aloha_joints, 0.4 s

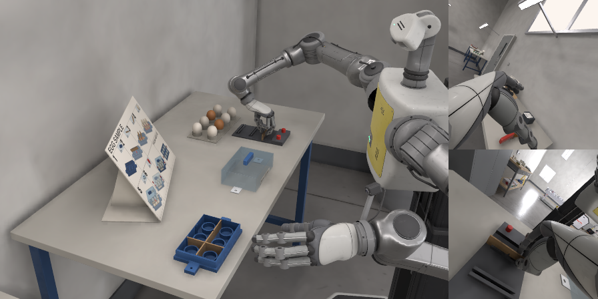R joints 62 79 -83 88 119 -99 -145, 457 -527 38, -8 3 -100, -95 30 9, 8, tips 17 39 134, 25 63 135, 7 62 135, -11 43 71. L joints -48 60 45 135 14 -25 130, 430 577 373, 89 -37 -26, -44 -86 -27, 104, tips 9 10 133, 25 -112 135, 7 -113 135, -11 -113 131. Torso joints 741. Base. Camera 460 1280 936, 8 -87 -48, -100 -10 1
[-0.830, 1.047, 0.778, 2.349, 0.240, -0.444, 2.266, 1.00, 0.009, 0.010, 0.133, 0.025, -0.112, 0.135, 0.007, -0.113, 0.135, -0.011, -0.113, 0.131, 1.088, 1.375, -1.447, 1.536, 2.081, -1.727, -2.532, 0.07, 0.017, 0.039, 0.134, 0.025, 0.063, 0.135, 0.007, 0.062, 0.135, -0.011, 0.043, 0.071, 0.741, 0.000, 0.000, 0.000]

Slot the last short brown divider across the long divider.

[-0.830, 1.047, 0.778, 2.349, 0.240, -0.444, 2.265, 1.00, 0.009, 0.010, 0.133, 0.025, -0.112, 0.135, 0.007, -0.113, 0.135, -0.011, -0.113, 0.131, 1.088, 1.375, -1.447, 1.536, 2.081, -1.727, -2.531, 0.00, 0.017, 0.043, 0.134, 0.025, 0.056, 0.135, 0.007, 0.056, 0.135, -0.011, 0.044, 0.070, 0.741, 0.000, 0.000, 0.000]
